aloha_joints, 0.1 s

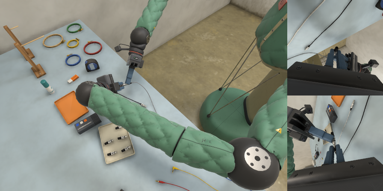R joints 87 8 -100 85 -87 24 58, 790 366 906, 14 81 -57, 34 -58 -74, 9. L joints 78 58 -82 80 132 -85 36, 816 398 908, -24 -70 -67, 41 -70 58, 10. Torso joints 613. Camera 604 818 1527, 13 -53 -84, -98 -19 -3
[1.354, 1.020, -1.438, 1.393, 2.300, -1.490, 0.631, 0.09, 1.519, 0.134, -1.745, 1.482, -1.523, 0.422, 1.011, 0.08, 0.613]

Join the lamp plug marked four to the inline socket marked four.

[1.352, 1.019, -1.439, 1.395, 2.306, -1.496, 0.631, 0.00, 1.520, 0.130, -1.748, 1.476, -1.533, 0.416, 1.020, 0.00, 0.613]
